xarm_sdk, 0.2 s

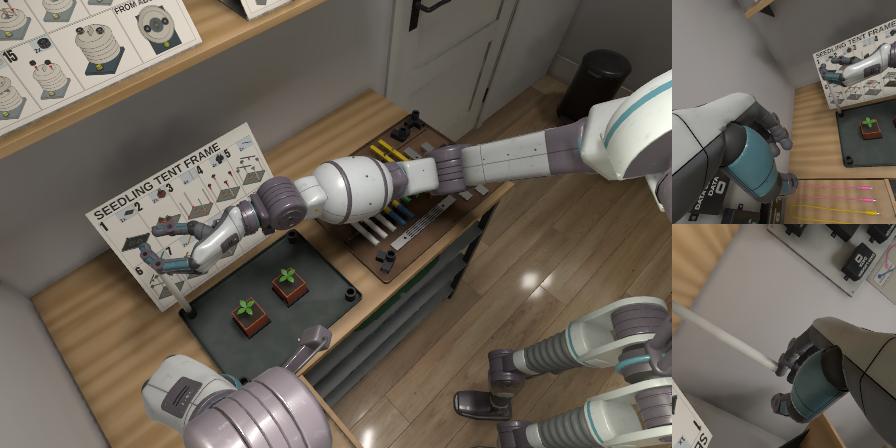R 911 -118 304, 99 -10 2, 10 99 2, 26, tips 21 35 153, 33 81 154, 9 81 154. L 696 199 434, 0 0 -100, -94 34 0, 36, tips 21 -30 153, 34 -86 155, 9 -86 154. Base. Camera 532 303 1003, 4 -57 -82, -100 -6 -1
right.set_servo_cartesian([911.2, -118.5, 303.5, 38.9, 88.4, 33.2])
right.set_gripper_position(183)
right.move_thumb(21.2, 35.0, 153.2)
right.move_index(33.4, 81.2, 154.4)
right.move_middle(8.9, 81.0, 154.1)
left.set_servo_cartesian([696.3, 199.1, 433.6, 180.0, -0.3, -110.1])
left.set_gripper_position(256)
left.move_thumb(21.1, -29.9, 152.9)
left.move_index(33.7, -85.9, 154.8)
left.move_middle(8.7, -86.3, 153.9)
base.move(0.0, 0.0, 0.0)

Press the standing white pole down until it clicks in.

right.set_servo_cartesian([896.5, -121.5, 317.2, 111.5, 89.2, 105.2])
right.set_gripper_position(82)
right.move_thumb(22.7, 50.9, 148.7)
right.move_index(32.3, 74.1, 152.4)
right.move_middle(8.9, 74.1, 151.6)
left.set_servo_cartesian([697.3, 199.2, 435.0, 180.0, -0.2, -110.1])
left.set_gripper_position(255)
left.move_thumb(20.8, -30.1, 153.0)
left.move_index(33.6, -86.4, 154.1)
left.move_middle(8.7, -86.5, 154.0)
base.move(0.0, 0.1, 0.0)
